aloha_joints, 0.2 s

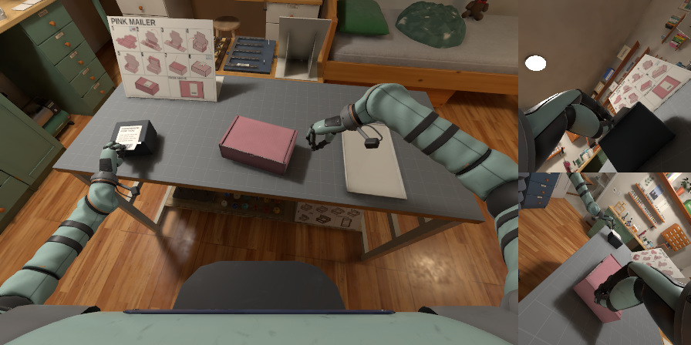R joints 44 52 -41 96 111 -73 -19, 479 -162 155, 1 7 -100, 26 96 7, 0, tips 12 35 104, 18 42 105, 3 43 105. L joints 2 41 -13 79 -107 -28 164, 527 453 81, 84 10 -53, -52 -6 -85, 0, tips 12 -37 103, 18 -45 105, 2 -46 106. Torso joints 347. Base. Head 0 55. Camera 89 1 624, 54 0 -84, 0 -100 0
[0.040, 0.720, -0.219, 1.376, -1.860, -0.484, 2.856, 0.00, 0.012, -0.037, 0.103, 0.018, -0.045, 0.105, 0.002, -0.046, 0.106, 0.767, 0.912, -0.709, 1.672, 1.936, -1.279, -0.323, 0.00, 0.012, 0.035, 0.104, 0.018, 0.042, 0.105, 0.003, 0.043, 0.105, 0.347, 0.000, 0.000, 0.000, 0.002, 0.959]

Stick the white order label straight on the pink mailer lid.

[-0.025, 0.718, -0.188, 1.451, -1.836, -0.466, 2.807, 0.00, 0.017, -0.064, 0.086, 0.016, -0.025, 0.094, 0.004, -0.032, 0.098, 0.768, 0.910, -0.709, 1.669, 1.937, -1.280, -0.324, 0.00, 0.013, 0.038, 0.103, 0.018, 0.039, 0.105, 0.004, 0.042, 0.105, 0.347, 0.000, 0.000, 0.001, 0.001, 0.959]
